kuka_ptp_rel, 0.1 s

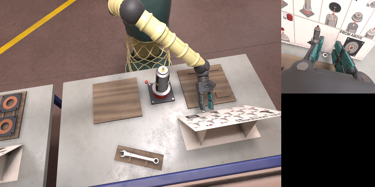R joints 124 -7 47 93 -122 -55 -61, 869 215 61, 85 1 -52, 1 -100 0, 35. Torso joints 508. Base. Camera 1200 -153 993, -46 1 -89, 13 99 -6

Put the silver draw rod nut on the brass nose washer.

PTP_REL {A1 -0.18, A2 -0.13, A3 -0.14, A4 -0.07, A5 -0.17, A6 0.02, A7 0.21}
